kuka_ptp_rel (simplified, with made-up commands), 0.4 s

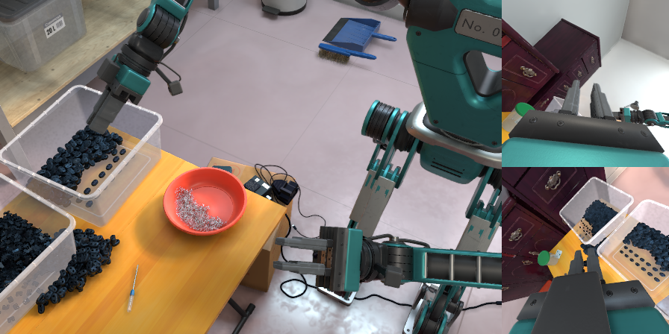R joints 35 110 -67 107 -137 15 -95, 407 -590 307, 73 -22 -65, -49 -83 -27, 12. L joints 40 8 -82 78 -108 -41 3, 478 -161 314, 60 -68 42, -77 -34 55, 24. Torso joints 35. Camera 833 -17 954, -56 -32 -76, -51 86 1

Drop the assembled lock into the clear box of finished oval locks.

R: PTP_REL {A1 -6.17, A2 -3.29, A3 -2.68, A4 -14.28, A5 7.22, A6 -6.29, A7 1.25}
R: GRIP(0.4)
